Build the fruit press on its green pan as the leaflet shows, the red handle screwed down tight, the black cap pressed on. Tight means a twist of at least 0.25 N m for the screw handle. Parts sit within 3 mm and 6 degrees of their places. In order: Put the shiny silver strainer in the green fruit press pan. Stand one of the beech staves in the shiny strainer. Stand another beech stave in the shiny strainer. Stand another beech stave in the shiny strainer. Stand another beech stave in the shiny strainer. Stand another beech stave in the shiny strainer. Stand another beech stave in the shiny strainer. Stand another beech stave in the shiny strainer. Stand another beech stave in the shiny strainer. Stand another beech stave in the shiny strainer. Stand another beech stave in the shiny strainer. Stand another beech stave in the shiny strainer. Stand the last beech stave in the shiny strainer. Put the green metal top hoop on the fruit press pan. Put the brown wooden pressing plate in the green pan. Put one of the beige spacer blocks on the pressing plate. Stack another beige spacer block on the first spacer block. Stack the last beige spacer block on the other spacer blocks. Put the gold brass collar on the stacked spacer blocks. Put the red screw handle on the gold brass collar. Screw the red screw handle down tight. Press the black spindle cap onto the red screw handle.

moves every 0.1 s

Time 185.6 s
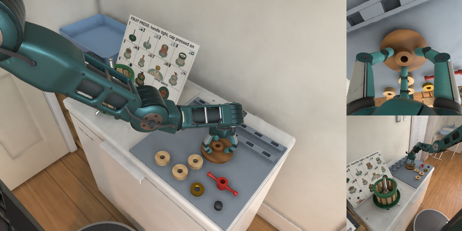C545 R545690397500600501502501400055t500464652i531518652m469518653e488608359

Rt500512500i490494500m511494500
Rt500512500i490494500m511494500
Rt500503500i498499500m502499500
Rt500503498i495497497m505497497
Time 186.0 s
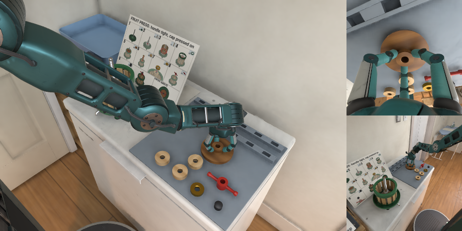C545 R545690398500600501502501400037t500474653i524514653m477513654e488607359

Rt500509495i487492493m513493493
Rt500515492i481489489m519489489
Rt500514494i482489491
Rm517490491
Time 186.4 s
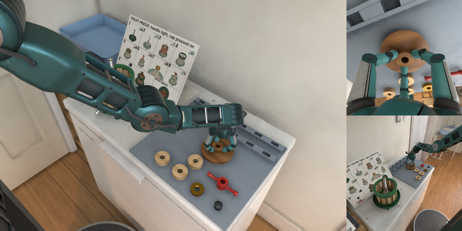C545 R545690397500600501502501400034t500475651i523513651m478513651e488608359

hold
hold
R500490500
R500481501
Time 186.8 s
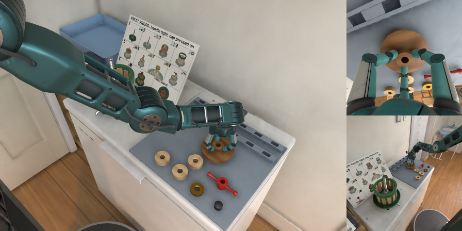C545 R545687397500600501502501400034t500475651i523513651m478513651e487608358

R499477503500499500500
R496477506
R488475513500498501500
R480472520500496501500
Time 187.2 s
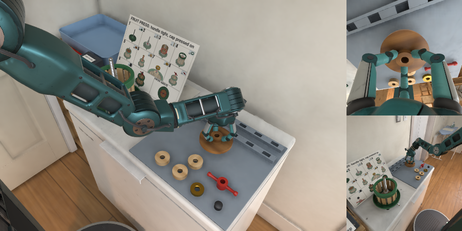C545 R542677401500600501504501400034t500475651i523513651m478513651e483612358

R471470526499495500500
R463469530499495500500
R458470532500495500500
R457470532500494500500
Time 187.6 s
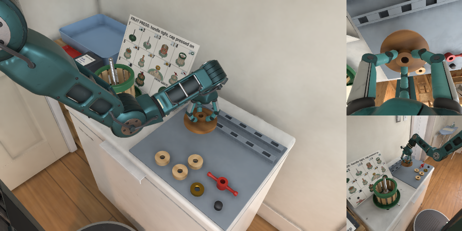C545 R526664414500600500512500401034t500475651i523513651m478513651e473616362

R456471532500494501500
R456472531500495501500
R455473530500495500500
R454472530500494500500
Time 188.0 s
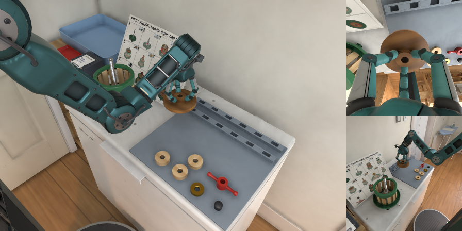C545 R507652427501600500520500402034t500475651i523513651m478513651e465619367

R453472530500494501500
R454473530500495501500
R454473529500495501500
R454473529501495501500
